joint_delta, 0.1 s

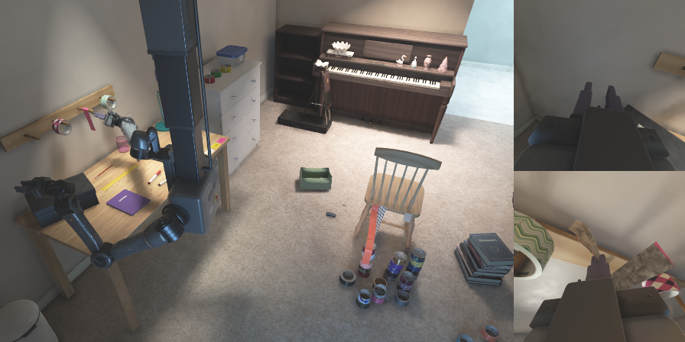R joints 107 -11 102 72 8 -54 30, 786 -521 1073, 98 -9 15, 17 75 -64, 2. L joints 60 16 -6 102 -34 -71 46, 701 247 1116, 100 1 -7, 1 -100 0, 28. Torso joints 200. Base. Camera -515 1270 2077, 13 -80 -59, -99 -16 0

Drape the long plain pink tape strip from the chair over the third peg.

R521488552514475517531499 B500500500
